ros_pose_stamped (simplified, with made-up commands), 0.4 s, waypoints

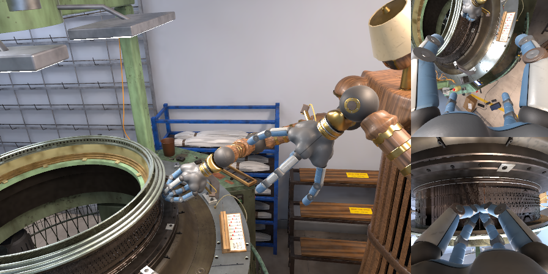R 921 -132 229, 83 -12 -54, 50 61 62, 3, tips 0 -10 179, 12 1 179, 0 12 180, -13 0 179. L 601 256 510, 48 -43 -76, -70 -71 -4, 195, tips 0 110 179, 110 0 179, 0 -110 179, -110 0 179. Camera 906 1032 996, -12 -90 -41, -98 17 -7
right_pose: {position: {x: 0.9208, y: -0.1324, z: 0.2294}, orientation: {x: 0.411, y: 0.777, z: 0.159, w: 0.450}}
right_gripper: {position: 0.0028}
right_thumb: {thumb_x: 0.0000, thumb_y: -0.0105, thumb_z: 0.1785}
right_index: {index_x: 0.0119, index_y: 0.0009, index_z: 0.1791}
right_middle: {middle_x: -0.0003, middle_y: 0.0119, middle_z: 0.1795}
right_ring: {ring_x: -0.0127, ring_y: 0.0002, ring_z: 0.1793}
left_pose: {position: {x: 0.6015, y: 0.2560, z: 0.5098}, orientation: {x: 0.866, y: -0.363, z: 0.325, w: 0.111}}
left_gripper: {position: 0.1954}
left_thumb: {thumb_x: 0.0000, thumb_y: 0.1098, thumb_z: 0.1788}
left_index: {index_x: 0.1099, index_y: 0.0000, index_z: 0.1788}
left_middle: {middle_x: 0.0000, middle_y: -0.1099, middle_z: 0.1788}
left_ring: {ring_x: -0.1099, ring_y: 0.0000, ring_z: 0.1788}

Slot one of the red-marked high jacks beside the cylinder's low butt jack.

right_pose: {position: {x: 0.9266, y: -0.1316, z: 0.2313}, orientation: {x: 0.394, y: 0.760, z: 0.144, w: 0.497}}
right_gripper: {position: 0.0000}
right_thumb: {thumb_x: 0.0000, thumb_y: -0.0074, thumb_z: 0.1771}
right_index: {index_x: 0.0078, index_y: 0.0017, index_z: 0.1770}
right_middle: {middle_x: -0.0021, middle_y: 0.0059, middle_z: 0.1765}
right_ring: {ring_x: -0.0075, ring_y: 0.0020, ring_z: 0.1766}
left_pose: {position: {x: 0.6016, y: 0.2566, z: 0.5097}, orientation: {x: 0.866, y: -0.363, z: 0.326, w: 0.110}}
